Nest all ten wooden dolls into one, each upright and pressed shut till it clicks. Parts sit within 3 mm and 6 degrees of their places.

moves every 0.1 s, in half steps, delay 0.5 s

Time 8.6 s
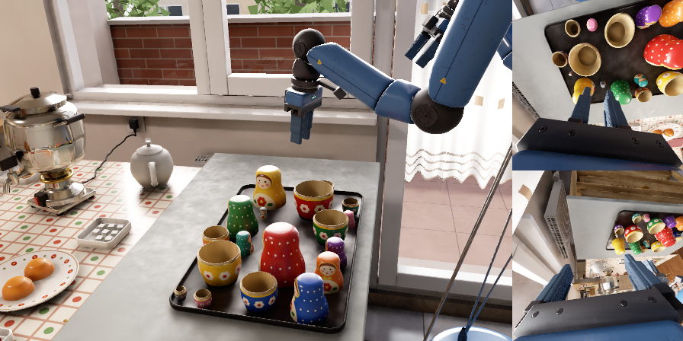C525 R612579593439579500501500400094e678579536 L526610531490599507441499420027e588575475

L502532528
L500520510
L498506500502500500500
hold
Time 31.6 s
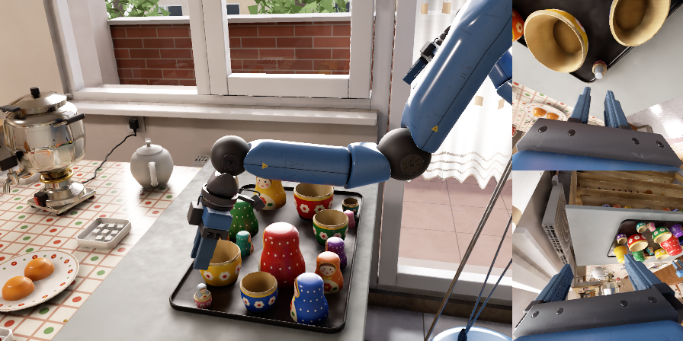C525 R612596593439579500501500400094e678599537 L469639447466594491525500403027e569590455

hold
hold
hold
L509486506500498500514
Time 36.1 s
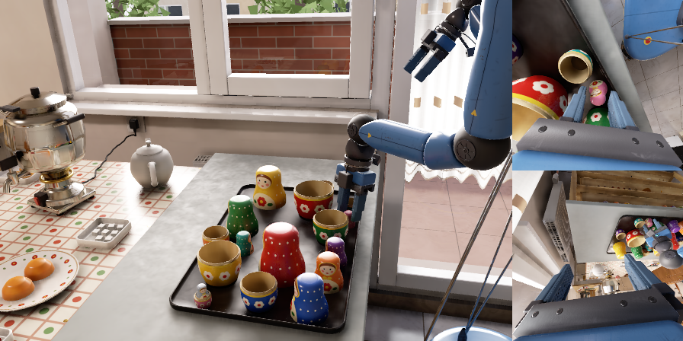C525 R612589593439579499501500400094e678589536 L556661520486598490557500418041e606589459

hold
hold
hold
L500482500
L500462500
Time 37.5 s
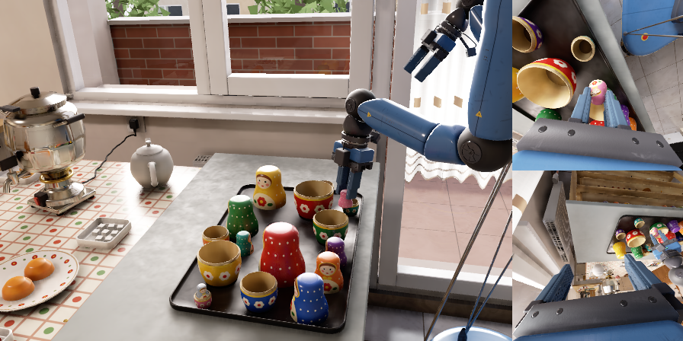C525 R612589593439579499501500400094e678589536 L552643517485599491554500416026e607589457

L423482437498522500500
L423488437498522500500
L421492435500522502500
L421496435500522502500
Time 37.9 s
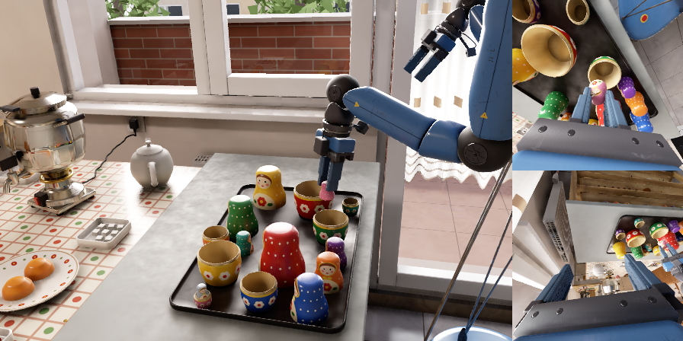C525 R612589593439579499501500400094e678589536 L538632505485599493542500409025e607589457

L420498433498522500500
L423502435498522500500
L423506435500522502500
L423510435500522502500
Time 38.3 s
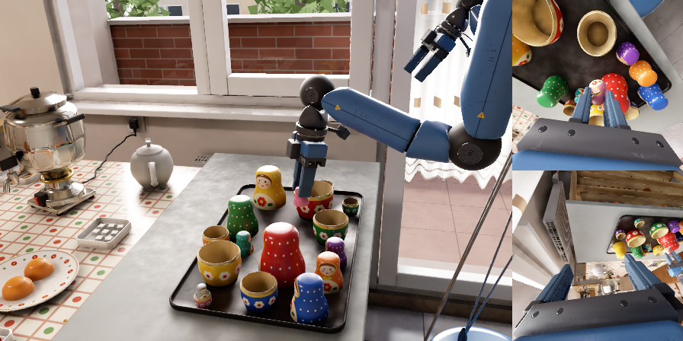C525 R612589593439579499501500400094e678589536 L521628491483599496526500403025e602589459

L423512435498522500500
L423514437498522500500
L423518437500522502500
L426526438500522502500
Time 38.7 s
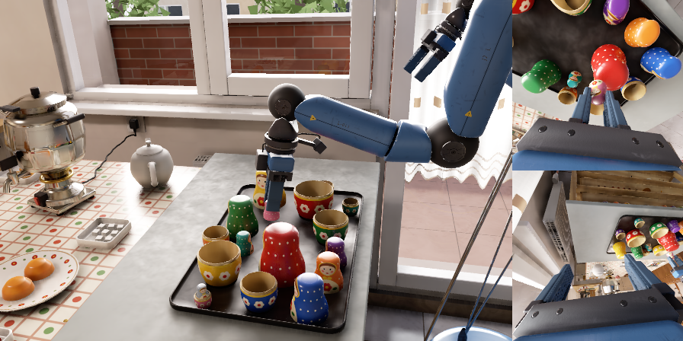C525 R612589593439579499501500400094e678589536 L504628477483599499509500400025e592588460

L430532439498520500500
L438538448498518500500
L448542458500514502500
L468540472500508502500
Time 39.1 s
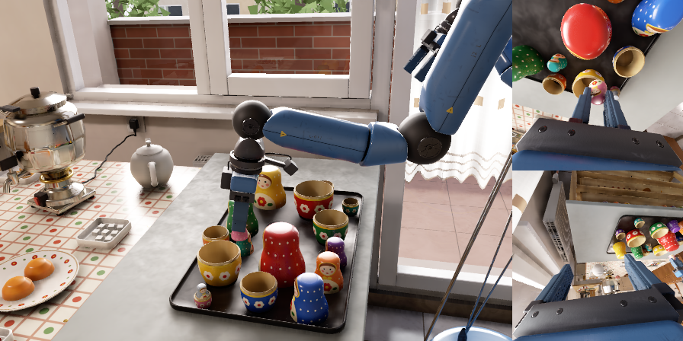C525 R612589593439579499501500400094e678589536 L487631462483599502492500400025e578584458

L485534487500504500500
L495520497500502500500
hold
hold
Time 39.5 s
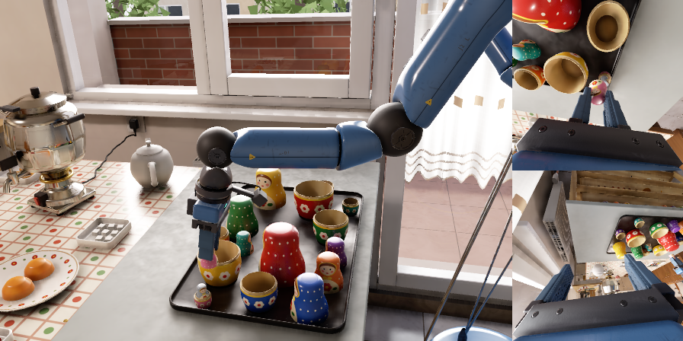C525 R612589593439579499501500400094e678589536 L472639450483599504477500403025e563577453

hold
hold
L500518500
L500536498
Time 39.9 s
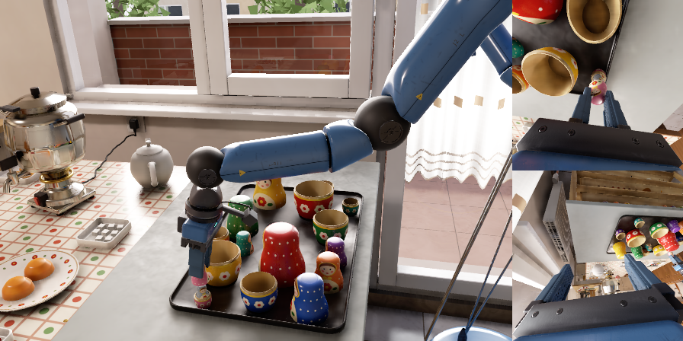C525 R612589593439579500501500400094e678589536 L468645447483598505474500403025e557573451

L500538498
L500532500
L500522500
L500514500
hold
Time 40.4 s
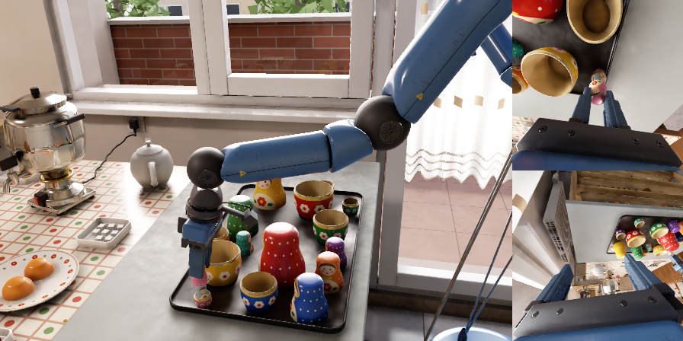C525 R612589593439579500501500400094e678589536 L468646447483598505474500403025e557573451

hold
hold
hold
L502508500
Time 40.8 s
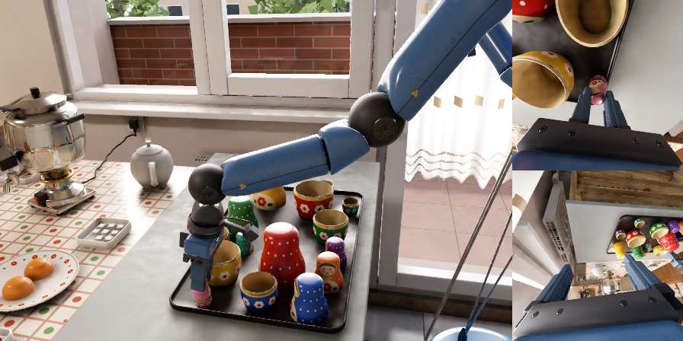C525 R612589593439579500501500400094e678589536 L468654447483598505474500403025e554571451

L502512500
L502516500
L502518500
L502518500
hold
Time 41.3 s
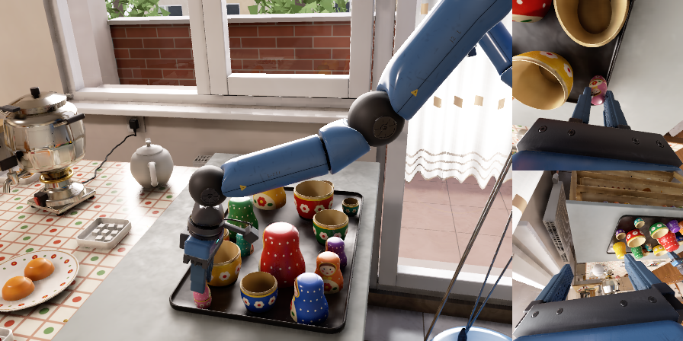C525 R612589593439579499501500400094e678589536 L468654447483598505474500403025e554571451

hold
hold
L504496499
L504476501
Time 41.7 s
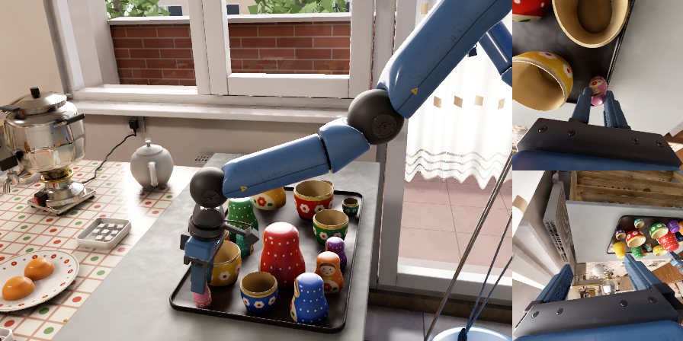C525 R613589593438579499501500400094e678589536 L468655447482598505474500404026e553570451

L503446505
L513424512
L528416527500502500500
L541418540
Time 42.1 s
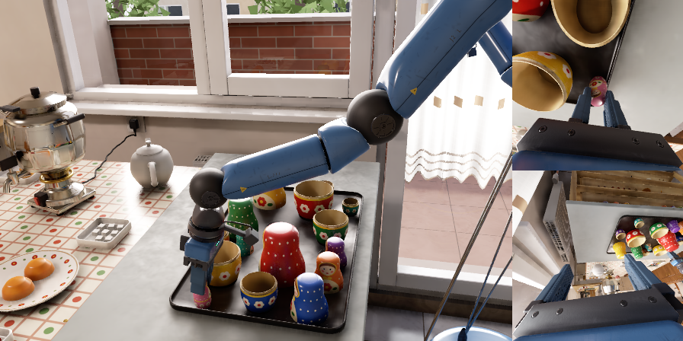C525 R612589593438579499501500400094e678589536 L468655447482598505474500403026e553570451

L554430552500504500500
L562444560
L565456566500504500500
L568464567500504500500
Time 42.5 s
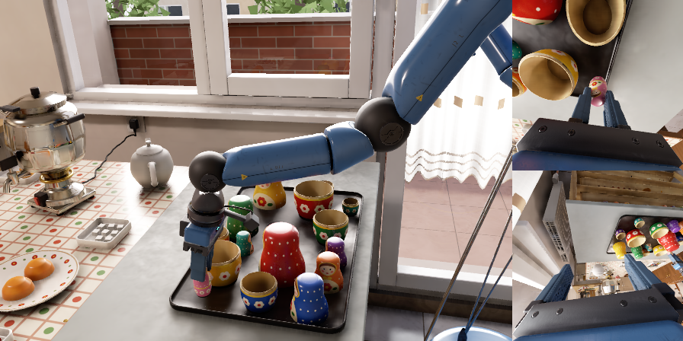C525 R612589593439579500501500400094e678589536 L469645448483598505474500403026e559574452

L572472571500504498500
L575478572502504498500
L575484572502504500500
L575488572500504500500
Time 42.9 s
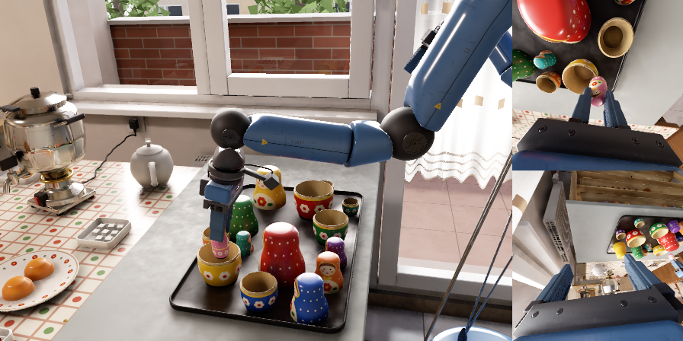C525 R612589593439579500501500400094e678589536 L481630459482598505472500404026e571581456

L575492572500506498500
L575496572
L575500574502504500500
L575504574502504500500
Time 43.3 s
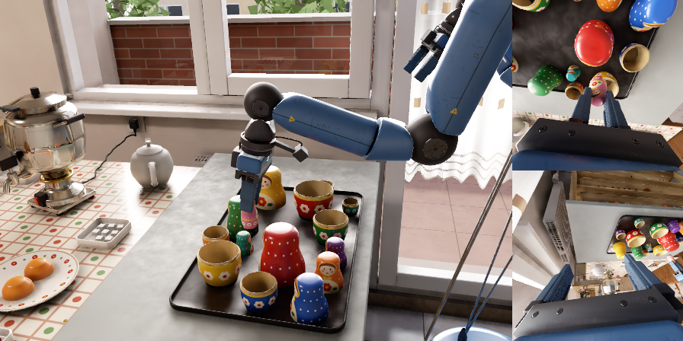C525 R612589593439579500501500400094e678589536 L496623474483598505469500405026e583586460

L575506572502504500500
L573508572502506500500
L573514572
L573518572500504500500
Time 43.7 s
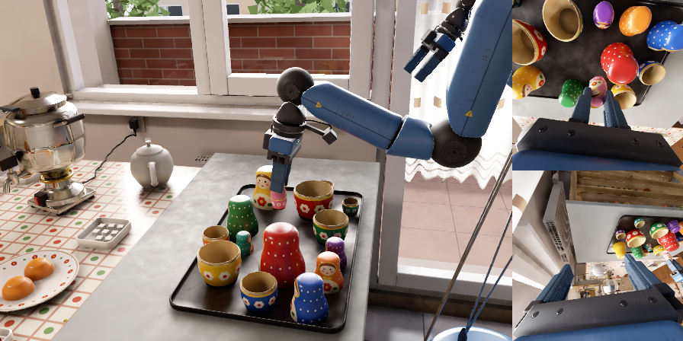C525 R612589593439579500501500400094e678589536 L513621490483598505466499406026e595588461

L572522571500504500500
L572528571502504498500
L570534569502504498500
L567540565502504500500
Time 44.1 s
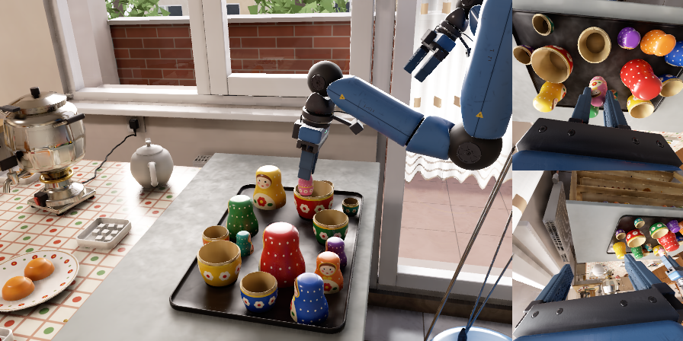C525 R612589593439579500501500400094e678589536 L529622506482598507463500407026e603589460

L557546557502504500500
L546552545502504500500
L529548531
L514540516
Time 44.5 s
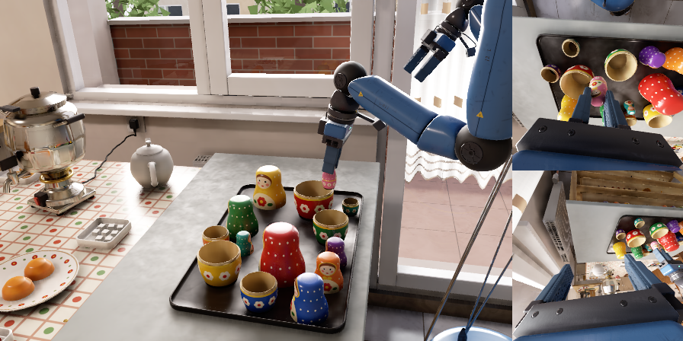C525 R612589593439579500501500400094e678589536 L545627521483598507461499408026e606589458

L505522505
hold
hold
hold
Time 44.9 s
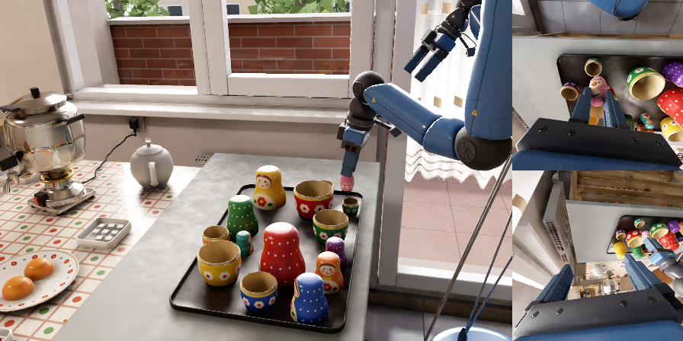C525 R612589593439579500501500400094e678589536 L558637533483598508458500409026e607589459

L500516500
L502534500
L502544500
L500544500
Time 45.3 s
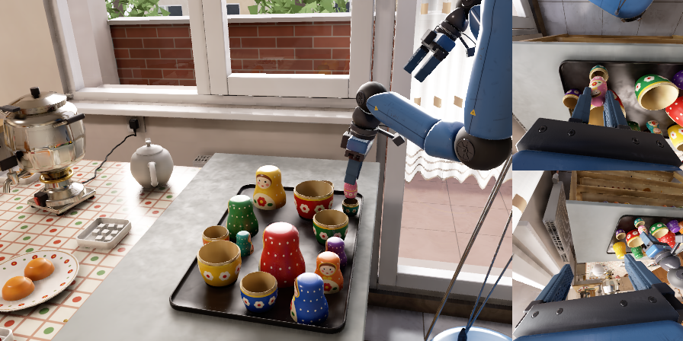C525 R612589593439579500501500400094e678589536 L560643535483598508458500409026e607589459

L498534502
L498520502500500500510
L500508502
hold
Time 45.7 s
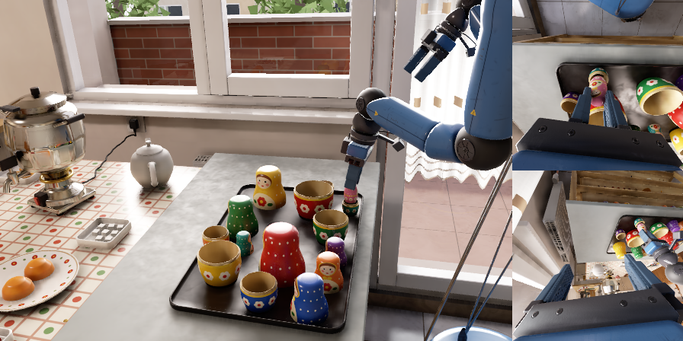C525 R612589593439579499501500400094e678589536 L560647535483598508458500409026e607589459

L500500500
hold
hold
hold
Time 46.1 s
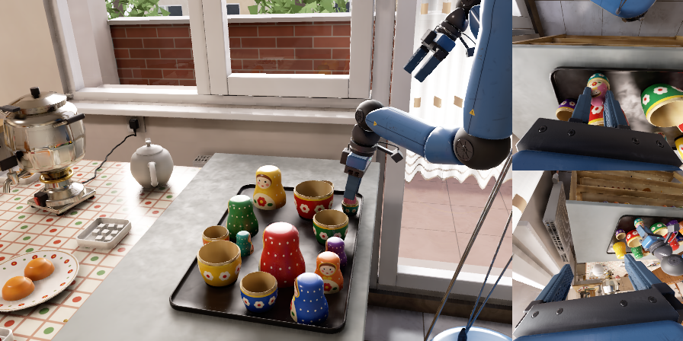C525 R612589593439579500501500400094e678589536 L560654536483598508458500409026e606589460

hold
L500482500
L498464498500500500515
L483450489500500498500
L465446479
L440456466497500497500
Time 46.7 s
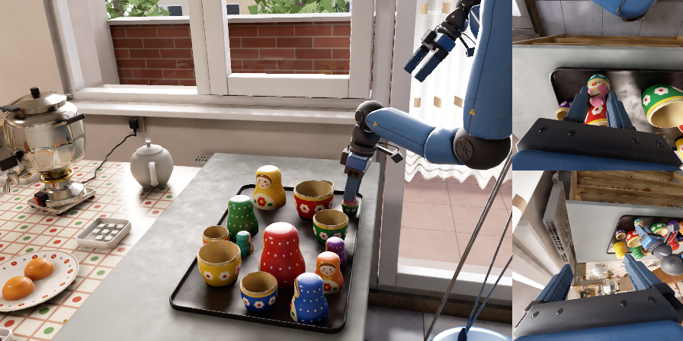C525 R612589593439579499501500400094e678589536 L560654536483598508458500409036e606589460

L421470455497500495500
L414480453497500495500
L412486451497500495500
L412494451497500495500
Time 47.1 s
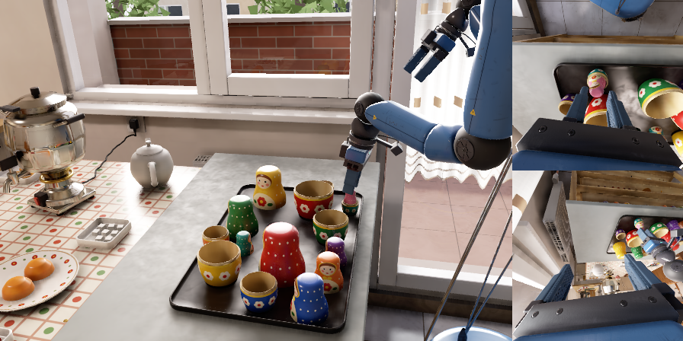C525 R612589593439579499501500400094e678589536 L558647535484598508458500409039e606589460

L413498449495500495500
L413502449495500495500
L412504451497500495500
L412508451497500495500
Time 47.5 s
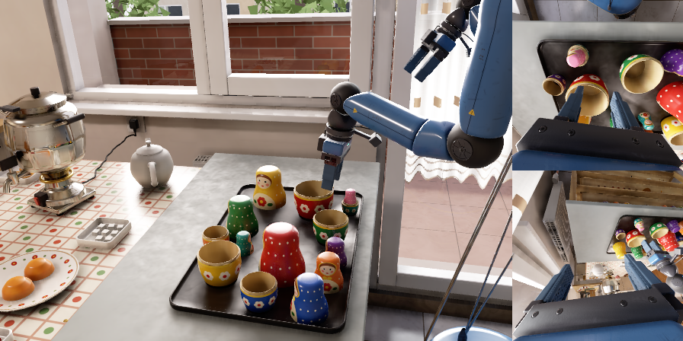C525 R612589593439579499501500400094e678589536 L543640526487599507458501409051e603589462

L412512451497500495500
L414518451497500497500
L416522452497500497500
L425528457497500497500
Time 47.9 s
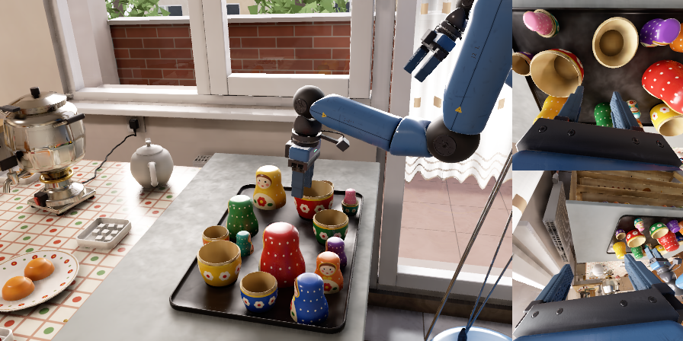C525 R612589593439579499501500400094e678589536 L523639515492600504457500410051e593587467

L437534464497500497500
L458536476
L477530489498500500500
L491518496
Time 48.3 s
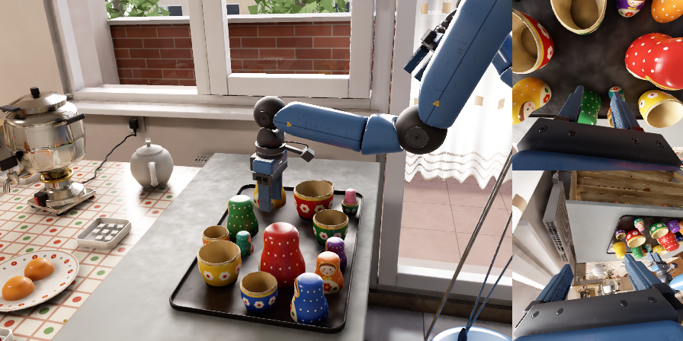C525 R612589593439579499501500400094e678589536 L503642504497600502457501410051e578583470

hold
hold
hold
L502514500
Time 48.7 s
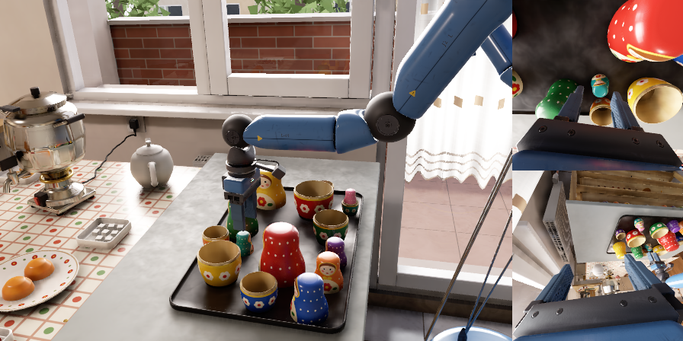C525 R612589593439579500501500400094e678589536 L490650496500600501457501410051e565577471

L502528500
L502532500
L500530502
L500522502
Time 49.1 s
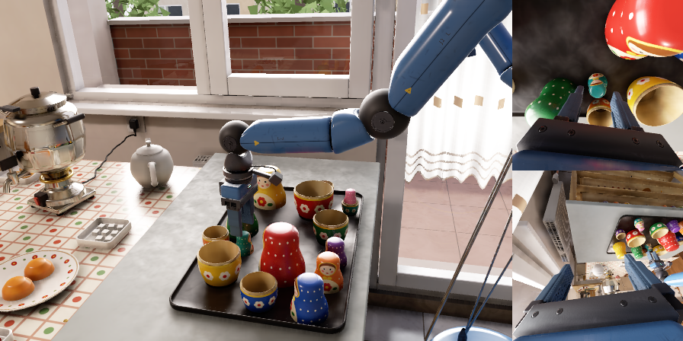C525 R612589593439579499501500400094e678589536 L488652496500600500457500410051e563576471

L500512500
hold
L500500500
L500500500500500500460
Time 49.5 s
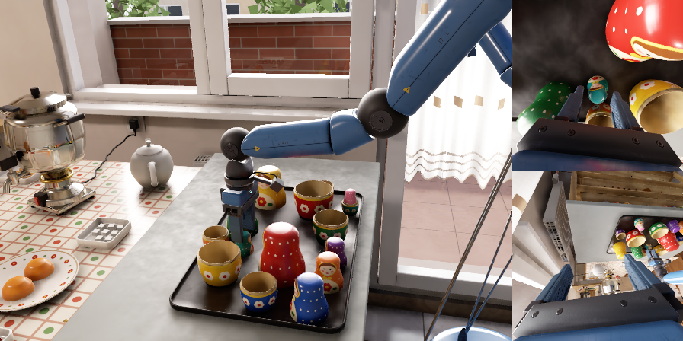C525 R612589593439579500501500400094e678589536 L489657496500600500457500410051e562575471

L500500500500500500460
L500500500500500500460
hold
L500500500500500500463
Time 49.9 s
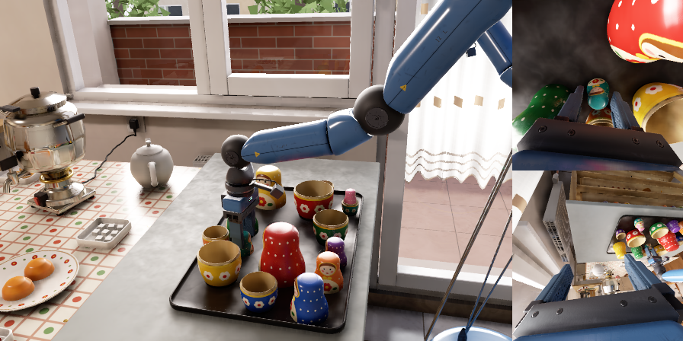C525 R612589593439579499501500400094e678589536 L489660496499600500457500410051e560574472

hold
hold
hold
hold
hold
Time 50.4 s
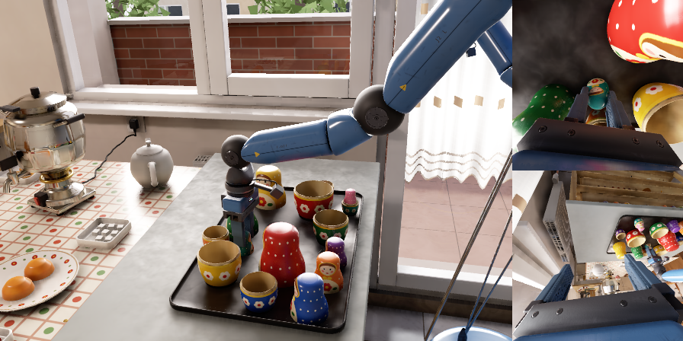C525 R612589593439579499501500400094e678589536 L489660496500600500457500410033e560574472

hold
L502482500
L504464501
L521452512500504500500
L542446524500508500500
L562448534500512498500
L576454541500516498500
L581460546500518500500
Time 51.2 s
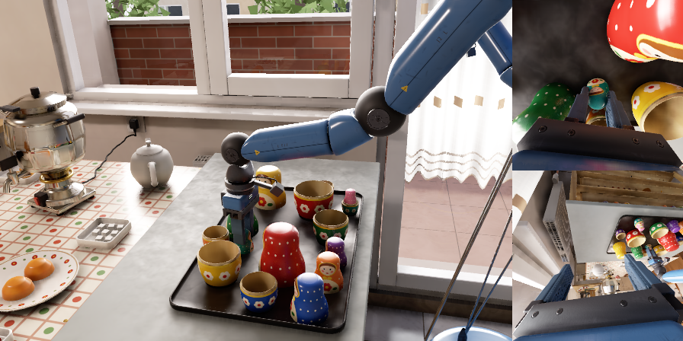C525 R612589593439579499501500400094e678589536 L489658496499600500457500410033e561574472

L584464548500518500500
L586470549500518498500
L586474549500518498500
L586476549502518498500
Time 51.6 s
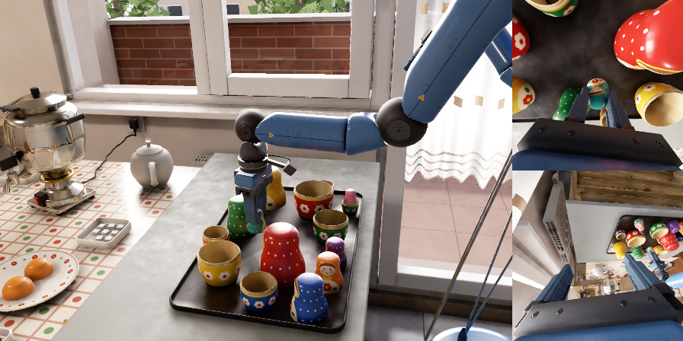C525 R612589593439579500501500400094e678589536 L499646501499600500451500413033e571580471

L586480549502518500500
L588484549500520500500
L588486551500520498500
L588492551500518498500
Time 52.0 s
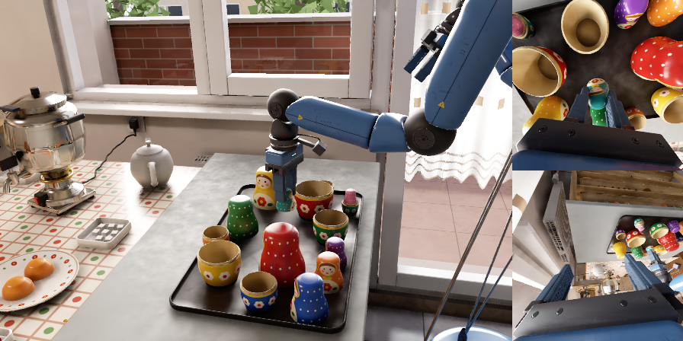C525 R612589593439579500501500400094e678589536 L518639512499600500440499420033e585585470

L586498549502518500500
L579508545502516500500
L569516538500514498500
L547524527500510498500
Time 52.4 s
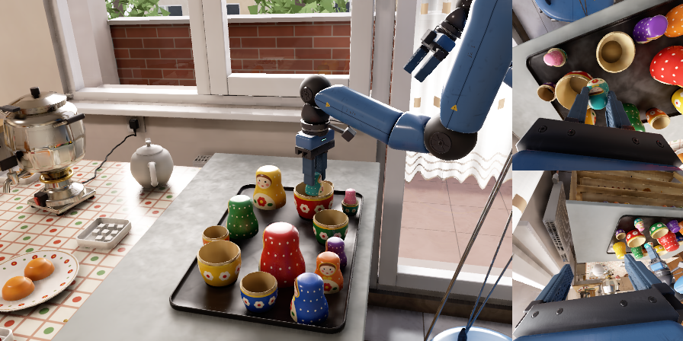C525 R612589593439579500501500400094e678589536 L537635523499600500429499430033e594587468

L524528515502506500500
L509518506
hold
hold
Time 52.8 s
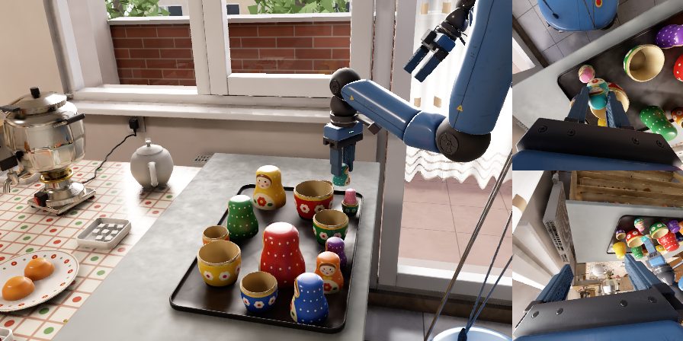C525 R612589593439579500501500400094e678589536 L555635533499600500420499440033e600588467

hold
L500514500
L500530500
L500540498
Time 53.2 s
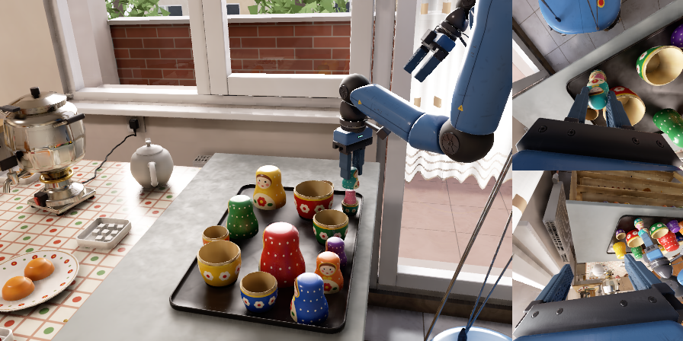C525 R612589593439579499501500400094e678589536 L560639536499600501418500443033e602588467

L500544498
L500536500
L500522500500500500500
L502512500
L500508500
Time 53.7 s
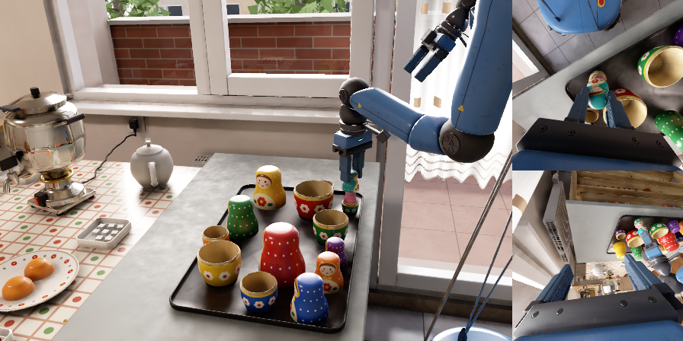C525 R612589593439579499501500400094e678589536 L560643536499600501418500443033e602588467

L500506500
hold
hold
L500506500
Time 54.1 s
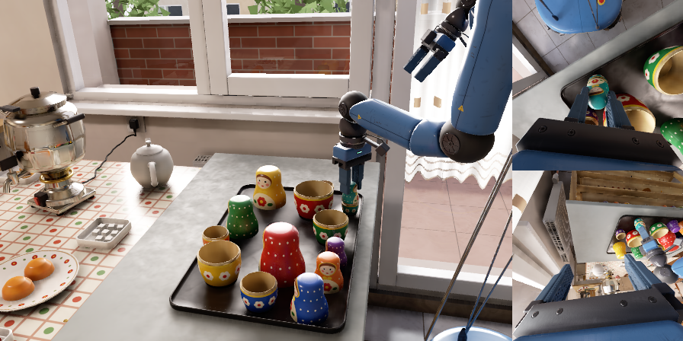C525 R612589593439579500501500400094e678589536 L560651535499600501418500443033e602588467

L500510500
L502514498
R500500500 L502518498
hold
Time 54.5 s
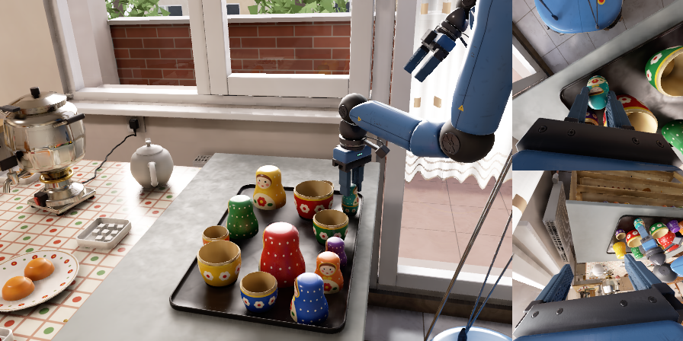C525 R612589593439579500501500400094e678589536 L560652536499600501418500443033e602588467

hold
hold
L500500498
L500482498
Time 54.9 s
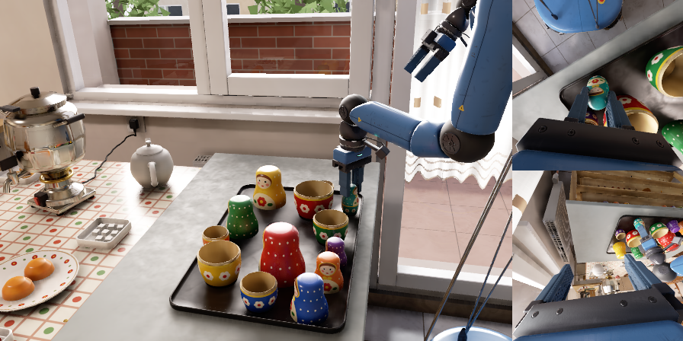C525 R612589593439579500501500400094e678589536 L560652536499600501418500443033e602588467

L498454502
L496432509500498500500
L483426528500494500500
L470432549500490500500
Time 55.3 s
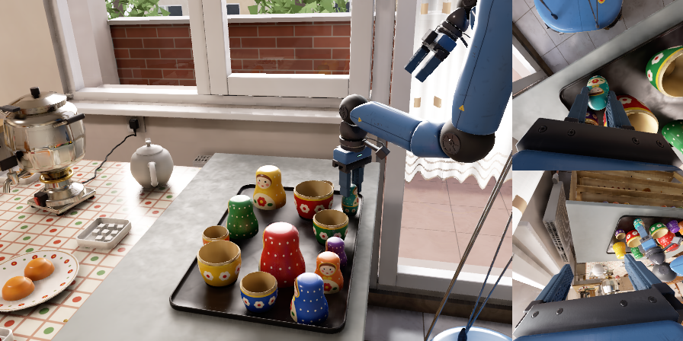C525 R612589593438579500501500400094e679589536 L560652536499600501418500443033e602588467

L457450566500486500500
L451470576500484500500
L454494571500486502500
L461512559502488502500
